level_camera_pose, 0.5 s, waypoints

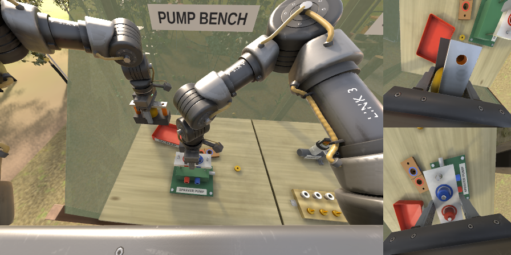R 4 478 234, 0 100 0, -8 0 -100, 56. L -171 392 399, 0 100 0, -9 0 -100, 56. Base. Head 0 50. Camera 649, 0 77 64, 100 0 0
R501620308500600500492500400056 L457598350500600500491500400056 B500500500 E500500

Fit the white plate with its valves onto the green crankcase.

R501637308500600500492500400046 L457598350500600500492500400046
